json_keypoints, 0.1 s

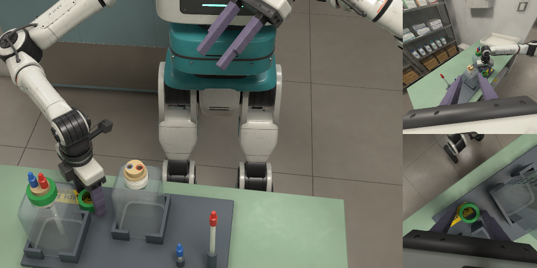R 461 -308 28, 0 0 -100, 74 67 0, 78. L 359 -22 399, 56 -60 -57, -73 -68 0, 48. Camera 1167 -20 1088, -66 -2 -75, -3 100 0
{"right": {"points": [461.0, -308.1, 148.4, 424.3, -340.6, 28.5, 497.0, -275.2, 28.4]}, "left": {"points": [291.9, 50.3, 467.9, 334.4, -44.9, 399.5, 383.8, 1.5, 399.3]}}

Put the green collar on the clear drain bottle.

{"right": {"points": [460.9, -308.0, 148.5, 439.2, -327.1, 28.6, 482.2, -288.5, 28.5]}, "left": {"points": [291.8, 50.3, 467.9, 334.3, -44.9, 399.5, 383.7, 1.5, 399.3]}}
